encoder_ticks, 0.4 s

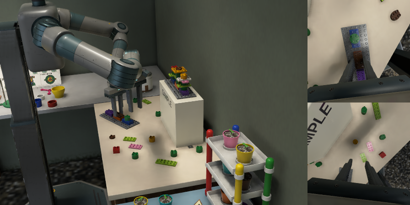R joints 68 54 -89 131 69 -86 -40, 430 -250 177, 0 0 -100, -88 -47 0, 48. L joints 73 11 -120 114 -121 69 -129, 379 1 42, 0 0 -100, -89 -46 0, 31. Torso joints 864. Base. Camera 109 -1808 911, 24 88 -41, 96 -28 -5
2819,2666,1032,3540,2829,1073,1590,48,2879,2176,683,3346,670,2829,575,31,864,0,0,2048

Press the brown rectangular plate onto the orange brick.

2821,2666,1033,3543,2831,1071,1592,48,2876,2177,681,3347,666,2828,577,1,863,0,0,2048
